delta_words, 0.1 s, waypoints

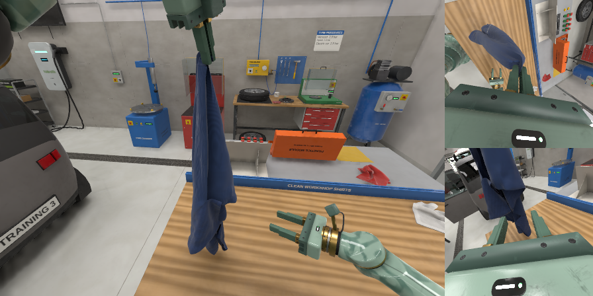R 166 448 361, -80 18 57, 58 3 81, 50. L -31 9 432, 15 90 41, 56 -42 72, 4. Base. Head 6 29. Camera 1641, 0 48 88, 100 0 0

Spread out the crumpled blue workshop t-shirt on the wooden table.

R left 10 up 10 away 5 open 3 L right 0 tipaway 0 close 2 B500500500 E500496
